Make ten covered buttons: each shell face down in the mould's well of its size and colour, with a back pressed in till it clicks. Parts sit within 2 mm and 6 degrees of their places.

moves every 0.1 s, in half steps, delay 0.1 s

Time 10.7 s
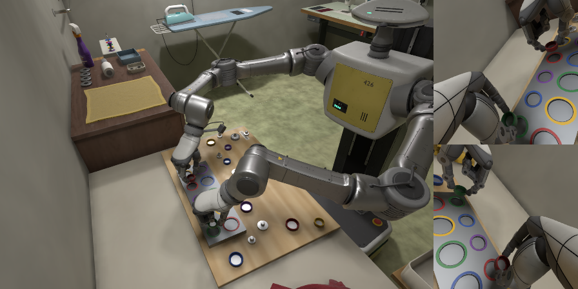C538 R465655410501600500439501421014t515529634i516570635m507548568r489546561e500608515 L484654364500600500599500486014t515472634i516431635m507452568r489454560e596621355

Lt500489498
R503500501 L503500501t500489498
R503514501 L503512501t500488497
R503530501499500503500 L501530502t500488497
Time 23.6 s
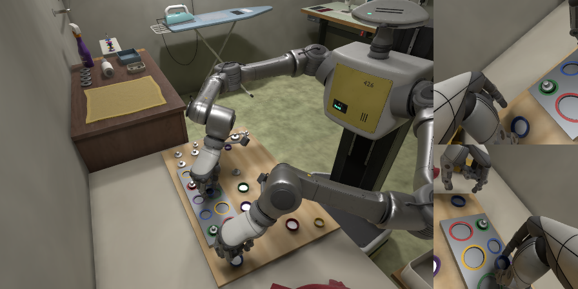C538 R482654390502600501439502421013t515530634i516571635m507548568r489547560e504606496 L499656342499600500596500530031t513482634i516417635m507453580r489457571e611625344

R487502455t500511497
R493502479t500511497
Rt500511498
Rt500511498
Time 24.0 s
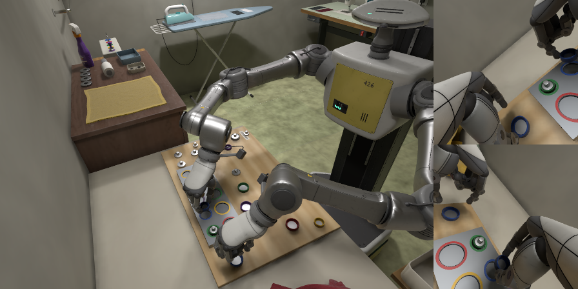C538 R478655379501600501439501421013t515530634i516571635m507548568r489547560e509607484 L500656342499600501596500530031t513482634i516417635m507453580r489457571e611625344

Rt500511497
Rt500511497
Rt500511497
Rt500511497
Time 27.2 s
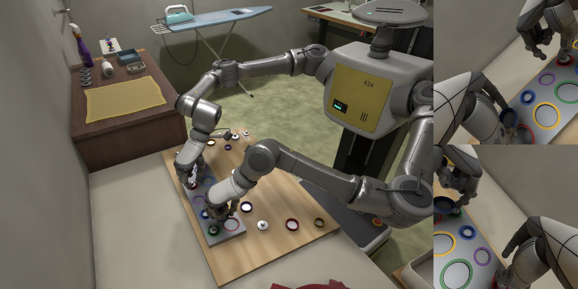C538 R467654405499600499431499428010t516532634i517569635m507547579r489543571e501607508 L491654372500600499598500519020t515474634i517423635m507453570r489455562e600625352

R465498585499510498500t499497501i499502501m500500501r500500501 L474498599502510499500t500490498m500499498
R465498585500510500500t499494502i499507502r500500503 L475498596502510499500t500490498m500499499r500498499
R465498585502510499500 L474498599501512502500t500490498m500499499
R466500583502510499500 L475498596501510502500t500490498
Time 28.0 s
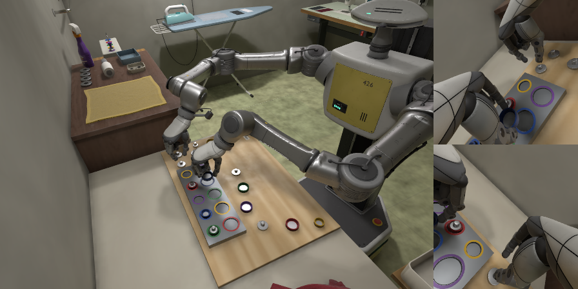C538 R453655440500600499421499438012t515531635i517570636m507547580r489544571e500606538 L479654413501600499600499505021t515474634i517423635m507451568r489453560e581624371

R498502510 Lt500490498
R503498501 L503498501t500490498
Lt500490498
Lt500490498
Lt500490498
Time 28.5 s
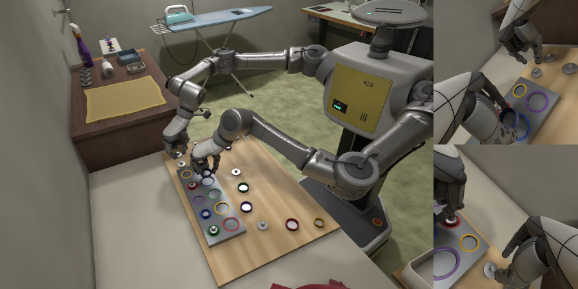C538 R452656442500600500421500439012t515531635i517570636m507547580r489544571e501606540 L478655416500600500600500504021t515474634i517423635m507451568r489453560e580624373

Lt500490498
R503496497 Lt500490498
Lt500490498
Lt500490498
R504498500 Lt500490498
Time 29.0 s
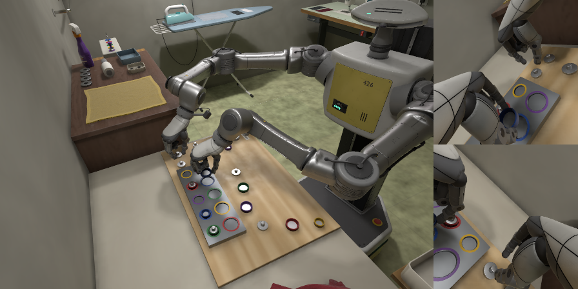C538 R452656442500600500421500439012t515531635i517570636m507547581r489544571e501606540 L478655416500600500600500504021t515474634i517423635m507451568r489453560e580624373

Lt500490498
R503500501 L503502501t500490498
R504514498501502502500 L504516498t500490498
R504530498 L505532498t500490498
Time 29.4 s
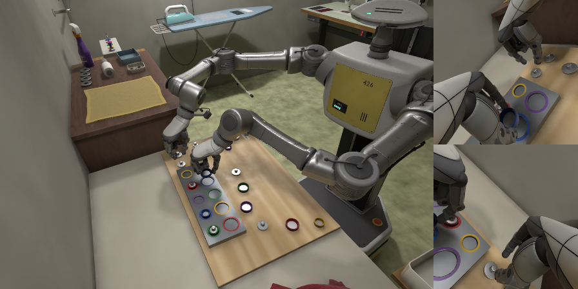C538 R452657442500600500421500439012t515531635i517570636m507547580r489544571e501606540 L478655416500600500600500504021t515474634i517423635m507451568r489453560e580625374

R504534498 L505534498t500490498
R504528498t501503500i500497500 L504528500t500492499i501508499e503512501
R504520500t501507500i500494500 L503514501t500497500i500503500
R504510500i500494500 L504504498t500501500i500499500
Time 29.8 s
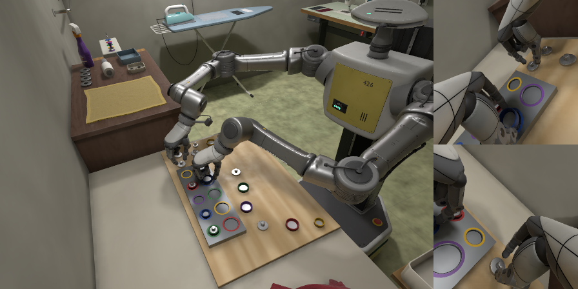C538 R452664442500600500420500440010t515532635i517569636m507547580r489544571e501609540 L479662416500600500600500504021t514474634i517423635m507451568r489453560e581628373

R502502499t501506500i501493500
R502500499t501506500i501494500 Lt500501500i500499500
Rt501503500i501493500 Lt500501500i500499500
Rt500503499i500496499 Lt499503500i500497500
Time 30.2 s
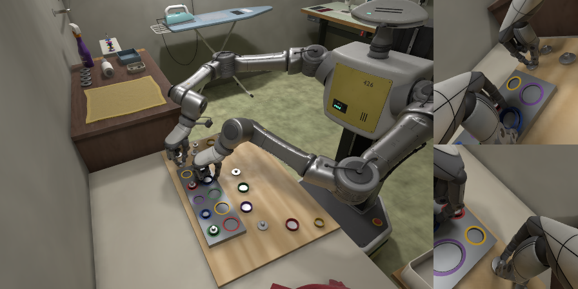C538 R452665442500600500420500440001t516538635i517563637m507547580r489544571e501610540 L479663415500600500600500504024t514476634i516421635m507451568r489453560e581629373

Rt501507497i501492497m500500499r500500499 L502496499
R504496498t501512496i502489495m500500496r500500497 L502492499t499503500m500501504r500501503
R504482500t501514495i502487495 L503478501t500502500m500501506r500501506
R505466498t501513496m500500496r500500497 L505466498t500502500i500499500m500500506
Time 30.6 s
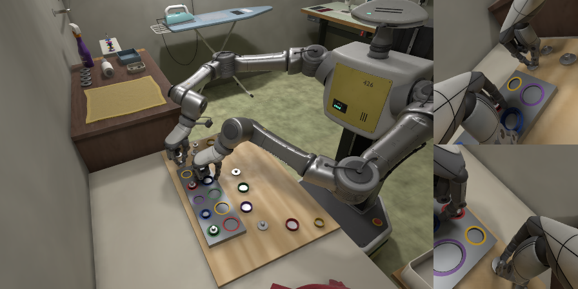C538 R452665442500600500420500440000t516538635i517561636m507547578r489544570e501610540 L479662415500600500600500504028t514479634i516419635m507452570r489454562e581628373

R516458486500496500500t501513496m500500497r500500497 L520466487500502500500t500503500i500498500m500500507r500501506
R530458474500492500500t501512496m500500497r500500497 L535474471500506500500m500500506r500502505
R544466456501488502500t501512496m500500497r500500497 L553480451500508500500m500501505r500502504
R558474444500484500500t501512496m500500497r500501497 L568486437500510500500r500501503
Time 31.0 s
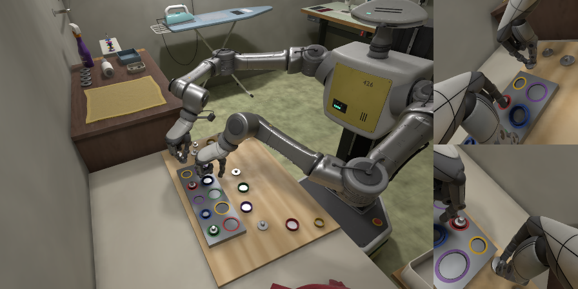C538 R456656438500600500423499436000t517539634i517561636m507547574r489544566e500607538 L484656411500600500600500501031t513482634i516417635m507452578r489456569e584626369

R565486439500484500500t501512496m500500497r500501497 L579492430500512500500
R566494436500482500500t501512496m500500497r500501497 L580496430502512499500m500500501
R565498439500482500500t501512496m500500497r500501497 L577500431501512497500e576498438
R558498444500484500500t501512497m500500497 L570504436501512497500
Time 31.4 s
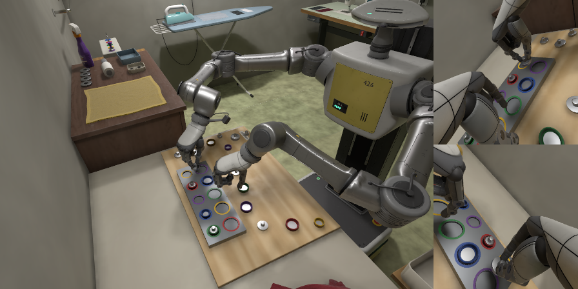C538 R470654424499600500432500427000t517539634i517561636m507548571r489545562e500606530 L500654396499600500600501492031t513482634i516417635m507453580r489456571e599628354

R546500456500488500500t501512497m500501498r500501499 L555506452501508497500
R533502470500492500500t501512496m500501498r500501499 L538510468499506498500
R517502488499494498500t501513496 L520506485
R505500498t501513496 L507500495
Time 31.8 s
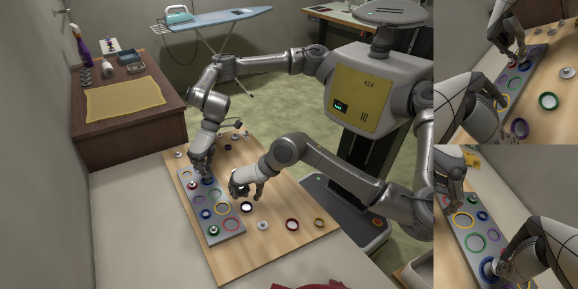C538 R478655415499600500438500421000t517539635i517561636m507549568r489546560e500606522 L510656386500600499599500486031t513482634i516417635m507453580r489456571e612628345

R501498502t501512496
Rt501512496
Rt501512496 L503498501
Rt501512496
Rt501512496
Rt501512496
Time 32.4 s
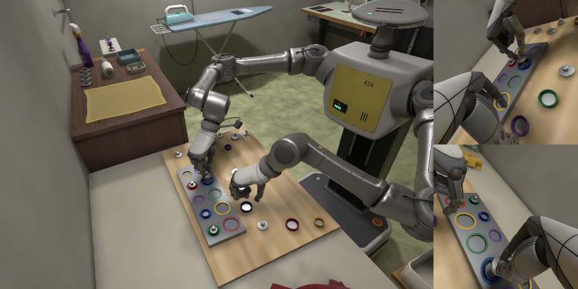C538 R478655415500600500439500421000t517539634i517561636m507549568r489546560e500607522 L511656386500600499599500486031t513482634i516417635m507453580r489456571e613628344

Rt501512496
Rt501512496
Rt501512496
Rt501512496
R503504501t501512497 L501508502
R503516501t501512497 L502528504503500501500
R504522500t501512496 L502540505
R504520500t501513496 L502540504
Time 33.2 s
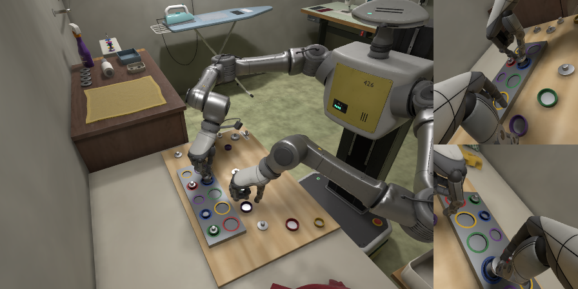C538 R478656415500600500439500421000t517539635i517561636m507549568r489546560e500607522 L511659387500600500599500486031t513482634i516417635m507453580r489456571e613630344

R503514501t500506498i501494498 L501530502t501497500i500503500
R501508502t500500501i500499500 L503518501t501495500i500504500
R501504502t500499500i500501500 L503508501i500504500
R503502501 Lt501496500i500504500
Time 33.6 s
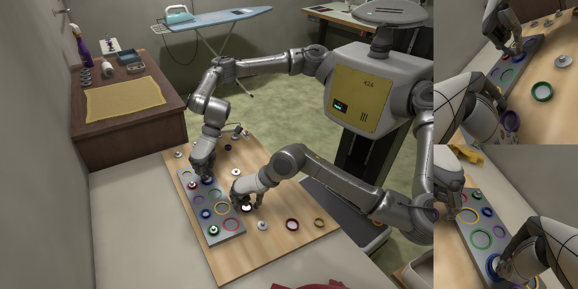C538 R479660415500600500439500421001t516538635i517562636m507549568r489546560e500609522 L511666387500600501599500486028t514480634i516419635m507453580r489456571e614634345

Rt500499499i500501499 L502500499t501497500i500504500
Ri500501500 Lt501497500
R501496502t499495500i499505500m500500501r500500501 Lt501497500i500504500
R501494502t499495500i499507500m500500502r500498505 Lt500499500i500501500
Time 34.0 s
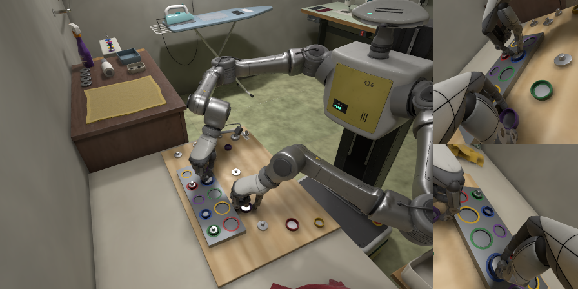C538 R479661415500600500439500421003t516536634i517563636m507549568r489546560e500609522 L511667387500600501599500486022t514476634i517422635m507453580r489456571e614635345

R503486501t499497500m500499508r500497507 L503490501t500495499i500505499m500500498r500500498
R503478501i500502500m500499505r500497507 L503474501t501491498i501509498m500500496r500500497
R508478508m500499508r500499506 L501462502t501489498i501510498r500500497
R517486523m500500506r500500504 L501460502t500489498i501511498m500500497r500500497
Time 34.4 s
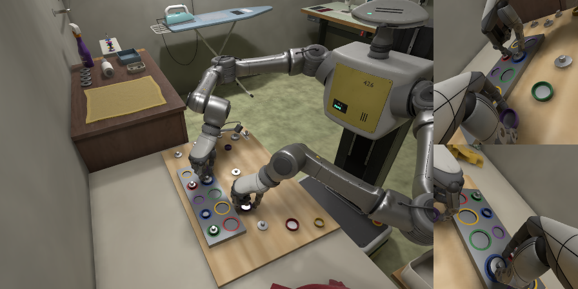C538 R479658415500600500439500421010t515532635i516570636m507547574r489543567e500608523 L511665387500600501599500486021t514475634i517423635m507453578r489456570e614633345

R518500525 L501462502t500490498m500500497r500500497
R509510516 L503464501t500490498m500500497r500500497
R502522505500500500500r500500501 L502470499t500489498m500500497r500500497
R495536504 L500482500t500489498m500500497r500499497
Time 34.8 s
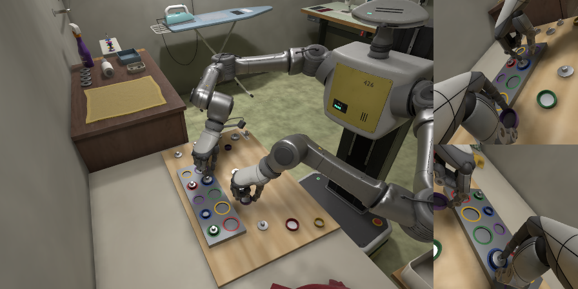C538 R481658419500600500439500421010t516532635i517569636m507547579r489543570e500608527 L511656387500600500599500486020t514475634i516424635m507453574r489456566e613629344

R494544507 L500492500t500489498m500500497r500499497
R497542508m499500501 Lt500489498m500500497r500499497
R501526506505502498500i499503501 L490502507t500489498m500500497
R504500505 L478502520500498500500t500490498m500499498r500499498
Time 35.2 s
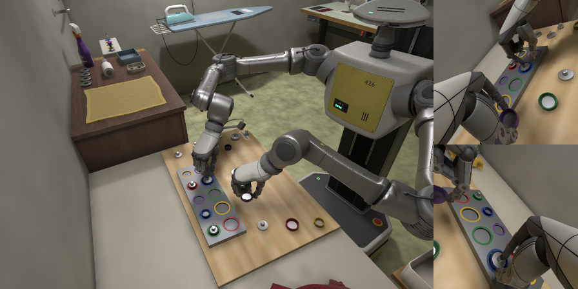C538 R481659419498600497439496421008t516532635i517566634m507547580r489543571e500609527 L511654387500600501599501486020t514475634i516424635m507453571r489455562e612627344

R506482513t499496500i498508502 L467500539500494500500t500490498m500499498
R506476533504504498500t499493500i499512501 L456496554498494501500t500490498m500499499r500498499
R504476559502508499500t498490500i499512500 L450494566498494501500t500489498
R501484582500512500500t498489499i500510499 L444496571500492500500t500489498
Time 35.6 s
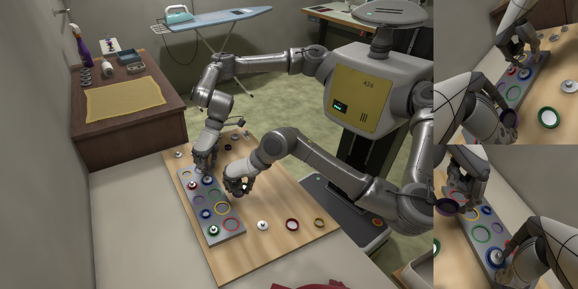C538 R481656422499600499437499422015t515529635i516573636m506548581r489543571e500606530 L503655394500600501599500489021t514475634i516424635m507452568r489454560e604628350

R501492596500512500500 L440500572500490500500t500490498e430490559
R499496603502514499500 L440500572499492503500t500490498e433490562
R500496605502514499500i500501500 L439498570499492503500t500490498
R501498607502514499500 L441498570501492502500t500489498
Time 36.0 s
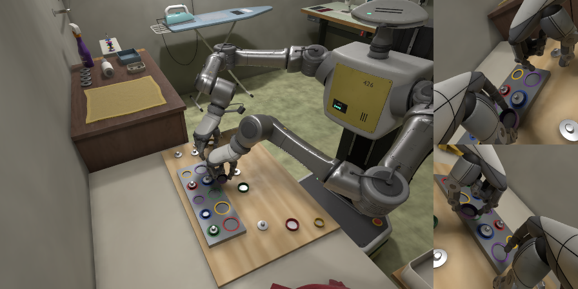C538 R481654442499600499430499428030t513519634i516583635m506547580r489543571e502603548 L490654410501600500600499495021t514475634i516424635m507452568r489453560e589626362

R500500605502514499500 L442498567501492502500t500489498
R501500596502514499500 L447500563499492503500t500490498
R502504580502512499500 L457500552499494503500t500490498
R502508558502508499500 L469498538501496502500t500490498
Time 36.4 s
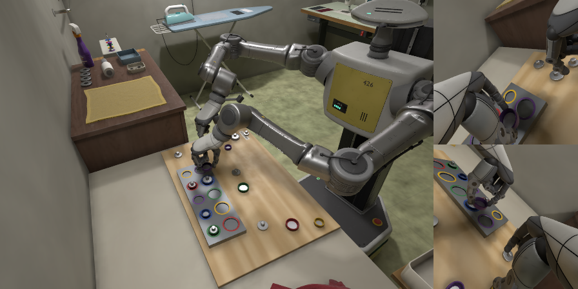C538 R481654465499600499423499436031t513518634i516583635m506547580r489543571e510599568 L477655425501600500600499502021t514475634i516424635m507452568r489453560e576624379

R502508534502506499500 L481498521t499490498
R502504514 L494500507499498503500t499490498
R503500501500500500500 Lt499489498
Lt499489498
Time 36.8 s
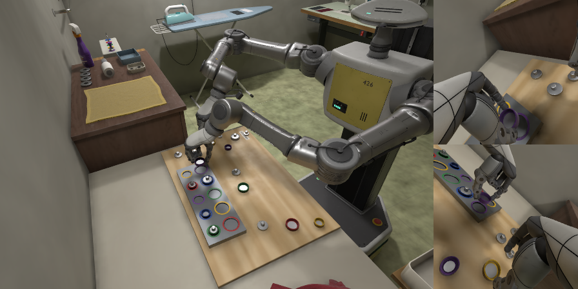C538 R481656474499600500420499440031t513518634i516583635m506547580r489543571e514597575 L472655431500600500600500504021t514475634i516424635m507452568r489453560e573623386

Lt499490498
R502508499 L503506501t499490498
R501528497499500498500 L503524501t499489498
R503540497 L502534499t499489498
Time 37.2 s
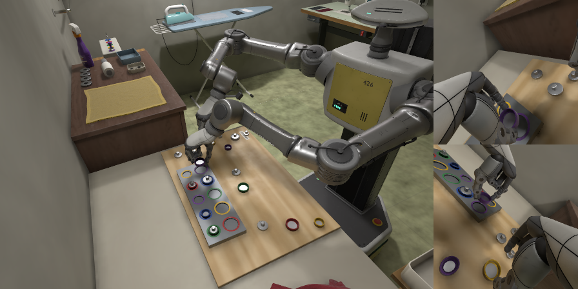C538 R481657473499600500420499440031t513518634i516583635m506547580r489543571e514597575 L472655431500600500600500504021t514475634i516424635m507452568r489453560e573623386

R504538498 L502532499t499489498
R504526498t500503500i500497500 L504520500t500495499i501505499
R503518501t501505500i500495500 L504508500t500500499i500501500
R503510501 Lt500501500i500499500
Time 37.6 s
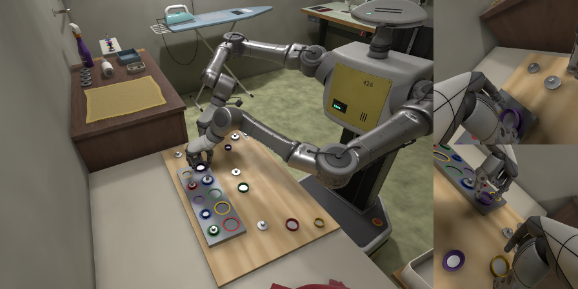C538 R481665473500600500420500440030t513519634i516583635m506547580r489543571e513601574 L472662431500600500600500504021t514475634i516424635m507452568r489453560e573627386

Ri500495500 L502500499
Rt500503500i500496500 Lt500501500i500499500
Ri500496500 Li500499500
Ri500495500 L504496500t499504500i500495500
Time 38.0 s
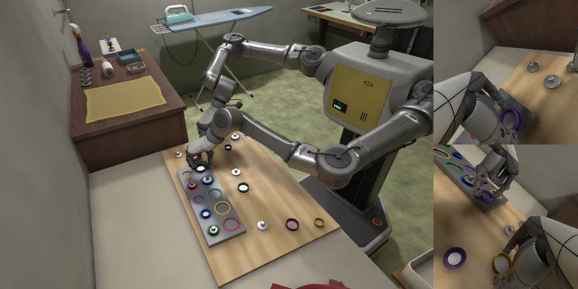C538 R481667473500600499420500440023t514523634i516578635m506547580r489543571e513602574 L472663431500600500600500504024t514477634i516422635m507452568r489453560e573628386

Rt499500500i500498500 L503492501
R504488498t500505499i500494499m500500498r500500499 L502484499i500497500m500501504r500502504
R504472498t501510498i501491498m501500496r500500497 L502472499m500501506r500501505e497478499
R502462499t501511498i501490498 L511466491t501495500i500503500m500501512r500503510
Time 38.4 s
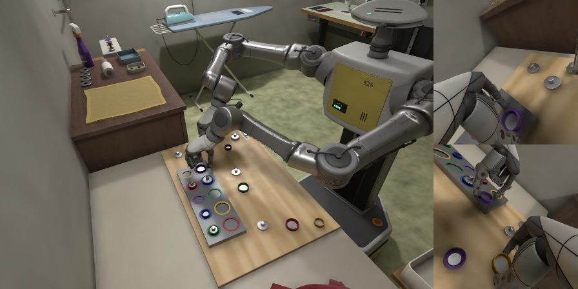C538 R481666473500600499420500440022t514523634i517576636m506547580r489543571e513601574 L472661431500600500600500504029t514480634i516418635m507452569r489453561e573627386

R503462501t501512498i501489497m500500497r500500497 L524468474500498500500t501492500i500507500r500502508
R504466489502498499500t501511498m500500497r500500497 L539476454502496499500t502489500i500510500
R508468468502496499500t500511498m500500497r500500497 L552482435502494499500t500499500i500501500m500500501
R510474443500494500500t500511498m500500497r500500497 L562490422500494500500t500495499i500506499m500500498r500500499
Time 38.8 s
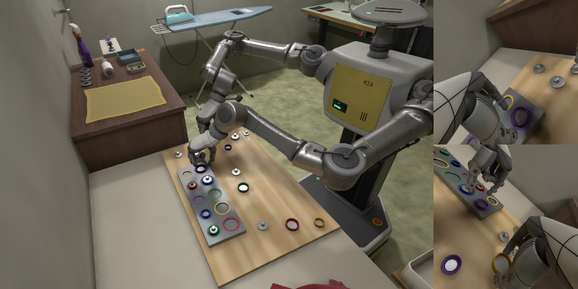C538 R481658472500600500421500439020t514525634i516575635m507547575r489543567e513599574 L476655426500600500600500506019t515473634i516424635m507453580r489456571e576624379

R511478421500490500500t500511498m500500497r500501497 L568496416500494500500t500500501i500502500m499500500r500500501
R513486405500490500500t500511498i501490498m500500497r500501497 L570498415501494497500t501497500i500504500m500500501r500500501e561510430
R514494398501488502500t500511498m500500497r500501497 L569498413501494497500t500501500i500500501r500500501e564506432
R515498395501488502500t500512498m500500497 L570498415499494498500t500495499i500504499m500499500r500500499e568508437
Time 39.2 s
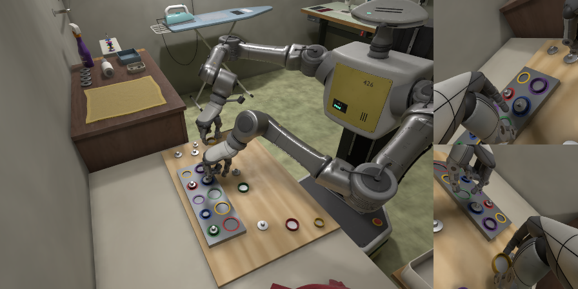C538 R483654456501600500425501434021t514524634i516575635m507547571r489544563e506601560 L490654408499600501599501510014t515471634i517427635m506453580r489457572e589627363

R516498397498488501500t500511498m500501497r500501498 L571500414499492498500t500499500i499501500r500500499e572506440
R518496396498488501500t500511498 L571498414499492498500t500499500i500502500e575502443
R515496395499488503500t500511498i502489498r500502499 L571498414499494498500t500496499i501505499m500500499r500500499e578502448
R515498395499488503500t500511498 L568500416502494499500t500501500i500501500m500500501r500500501e575502456
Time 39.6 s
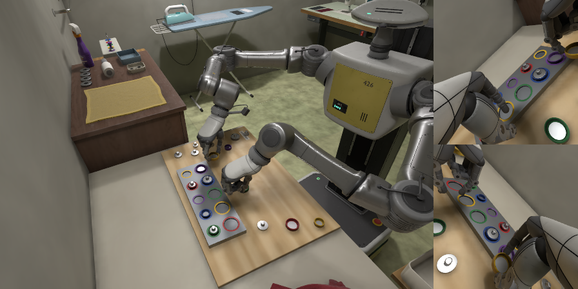C538 R485654433501600501431501428021t514525634i516575635m507548568r489545561e501604539 L505654389499600500599501516012t515469634i516429635m507453579r489456571e605628349

R515500395498488501500t500511498 L564504422502494499500t500497499i500503499m500501500r499500500e574500461
R515498395498488501500t500511498 L552506435499494498500t500502501i499498501m500500501r500500501
R514498398498488501500t500511498 L541508454t500498500i500502500r500500499
R513498400498490501500t500511498 L525506472t500494499i500506499m500500497r500500497
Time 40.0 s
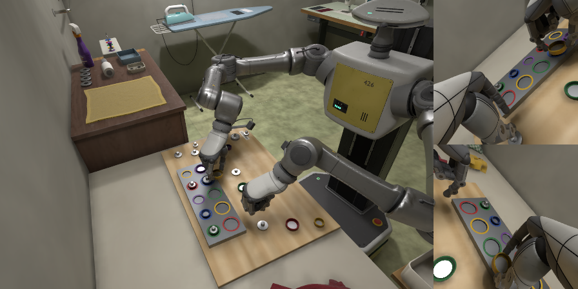C538 R488654409501600501438501421021t514525634i517575635m507548568r489547560e500606516 L518655372499600501598501520009t516467633i517432635m507453580r489457571e622629340

R512498407496490502500t500511498 Lt500501500i500499500m500500501r500500501
R510500423497492503500t500511498 L503500501m500500501r500500501
R508502444499494503500t500511498
R505500467498496501500t500511498 L501498502500498500500
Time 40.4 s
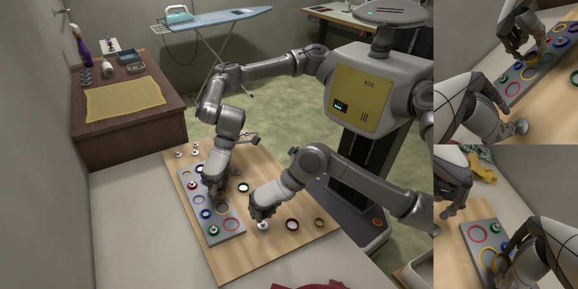C538 R491654389500600501444501417021t514525634i517575635m507548568r489547560e504607497 L521656368500600500598500521008t516467634i517432635m507453580r489457571e626629338

R501500488t500511498
Rt500511498
Rt500511498
Rt500511498
